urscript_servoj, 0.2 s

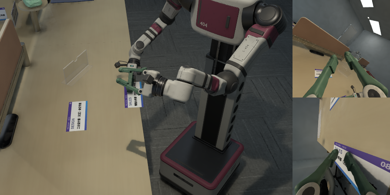R joints -31 33 107 90 -30 -160, 311 -310 26, 76 44 -48, -41 -24 -88, 18. L joints 50 0 80 77 -62 -172, 605 -74 390, 28 -96 3, -54 -13 83, 20. Torso joints 783. Camera 1232 529 1043, -59 -47 -65, -62 78 0
servoj([-0.5384, 0.5696, 1.8762, 1.5672, -0.5310, -2.7843]) # right
rq_move(208) # right
servoj([0.8790, 0.0008, 1.3947, 1.3383, -1.0861, -3.0023]) # left
rq_move(204) # left
set_torso([0.783])

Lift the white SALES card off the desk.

servoj([-0.5804, 0.5929, 1.8753, 1.6390, -0.5240, -2.8466]) # right
rq_move(203) # right
servoj([0.8832, -0.0023, 1.3887, 1.3342, -1.0845, -3.0030]) # left
